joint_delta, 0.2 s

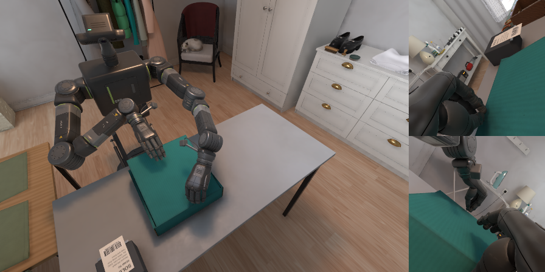R joints 79 21 -71 124 16 -103 75, 503 -9 147, 42 3 -91, 90 6 42, 96, tips 15 -16 120, 21 105 124, 4 106 125, -13 106 122, -28 104 102. L joints 90 9 -69 34 103 -49 -44, 745 13 101, 18 -25 -95, -55 78 -30, 0, tips 14 -43 123, 22 -52 125, 4 -50 125, -13 -51 122, -28 -52 110. Torso joints 190. Base. Camera 1069 -138 782, -59 38 -71, 56 83 -1

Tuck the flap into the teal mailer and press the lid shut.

R500500499500499500501500t500501500i500500500m500500500r500500500l500500500 L503484508466506494477500t501499500i500502499m500501499r500499500l500500500 B500500500
